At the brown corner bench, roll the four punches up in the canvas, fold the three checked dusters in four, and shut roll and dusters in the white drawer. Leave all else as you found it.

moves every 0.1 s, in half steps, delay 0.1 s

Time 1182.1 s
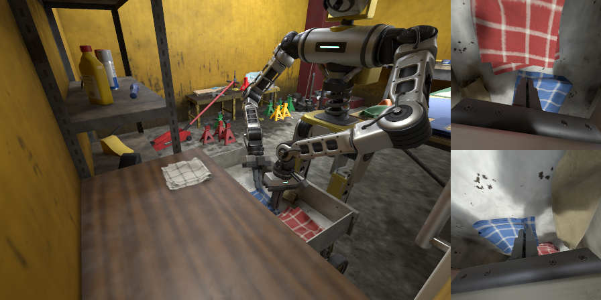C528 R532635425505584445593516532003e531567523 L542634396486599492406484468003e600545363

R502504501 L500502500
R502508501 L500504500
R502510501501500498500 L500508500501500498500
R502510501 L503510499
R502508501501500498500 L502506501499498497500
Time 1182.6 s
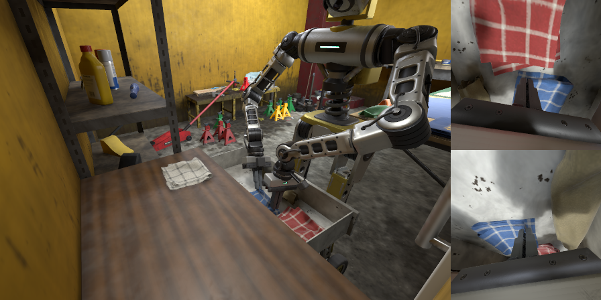C528 R532636425505584446593515532003e532567523 L542635396487599492406485468003e599545363

R502506501501500498510 L500504500499498497510
R500504500501500498507 L500502500501500498507
hold
hold
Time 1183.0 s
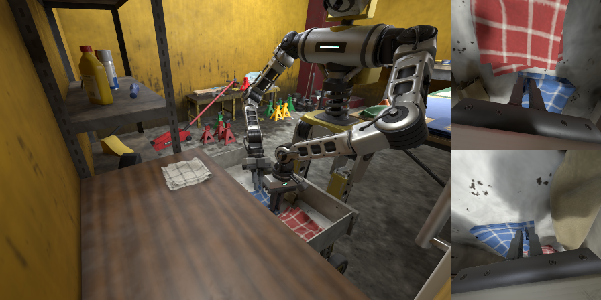C528 R532637425506584446594514532009e532567523 L542636396488599492406486468009e599546364

R500500500500500500497 L500498500500500500497
hold
R500500500500500500506 L500500500500500500506
hold
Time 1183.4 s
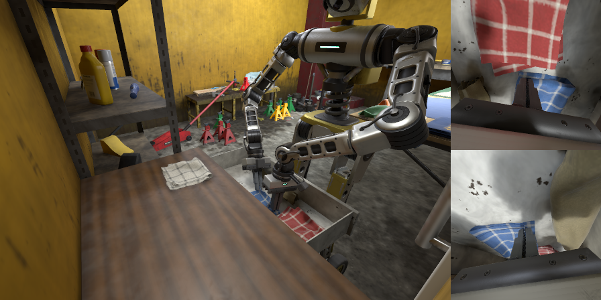C528 R532637425506584446594514532003e532567523 L542636397488599492406486468003e599546364

hold
hold
hold
hold
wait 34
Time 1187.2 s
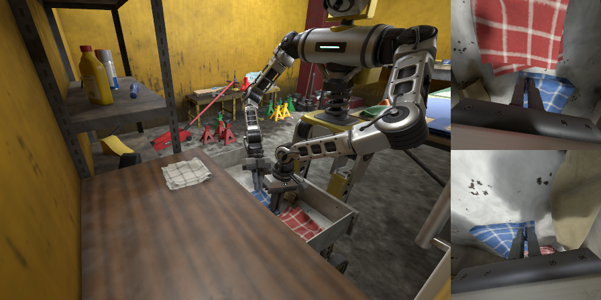C528 R532637425506584446594514532009e532567523 L542636397488599492406486468009e599546364

hold
hold
hold
hold
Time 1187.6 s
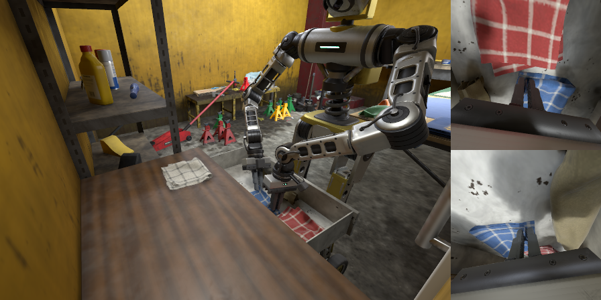C528 R532637425506584446594514532009e532567523 L542636397488599492406486468009e599546364

R500500500500500500507 L500500500500500500507
R502500501
hold
hold
